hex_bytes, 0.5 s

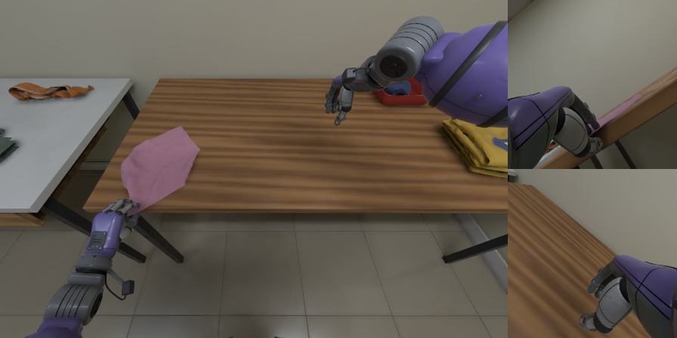R 216 324 442, 0 100 0, -12 0 99, 35, tips 15 22 124, 21 72 125, 4 72 125, -13 73 122. L -333 505 248, 0 62 79, 0 79 -62, 13, tips 15 -32 124, 21 -61 126, 4 -61 126, -13 -56 122. Base. Head 0 52. Camera 506, 0 78 62, 100 0 0

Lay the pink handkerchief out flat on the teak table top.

800800800800800800A138008008008008008008008008008008008008017EA800800800800FFF8077B48018028717EF7FF8627FD807823801800800800800800
